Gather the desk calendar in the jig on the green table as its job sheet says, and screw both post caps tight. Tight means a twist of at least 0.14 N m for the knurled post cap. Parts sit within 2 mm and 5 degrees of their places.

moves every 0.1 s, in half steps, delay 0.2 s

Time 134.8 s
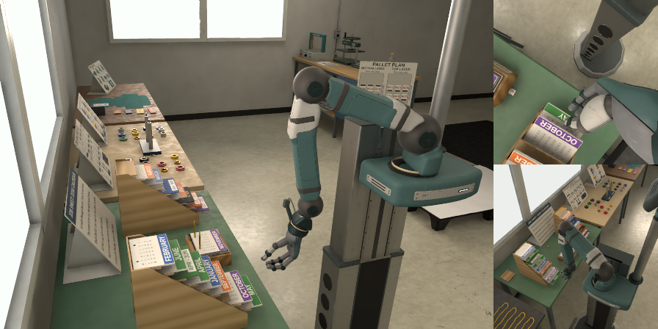C523 R523695517416553487551585514014t515532625i521562626m504561625e546555515

R461546470502492486500
R455532474502494486500
R455518478501496487500
R466508483502498490500
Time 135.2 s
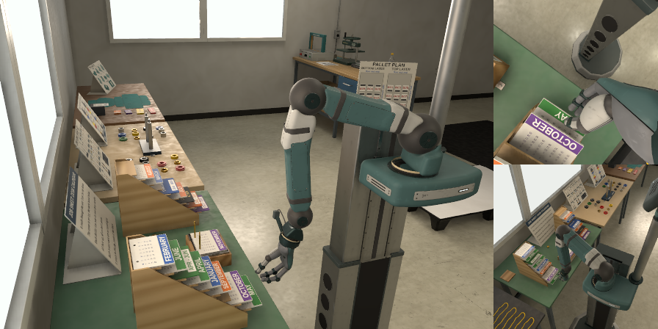C523 R517705511421560484557580517014t515532625i521562626m504561625e543563511

R480504491501498494500
R491502496
hold
hold
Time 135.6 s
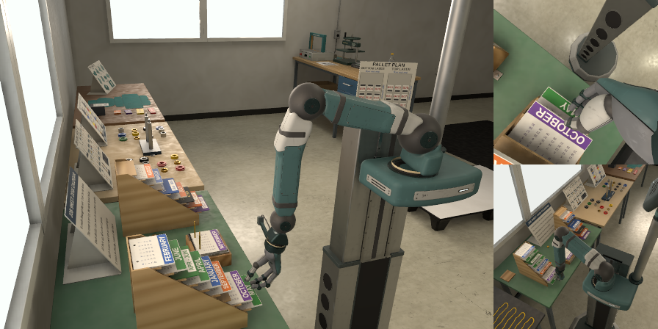C523 R510708508426565483562576519014t515532625i521562626m504561625e543565509

hold
hold
R489504495
R478506491501498498500
R475506492
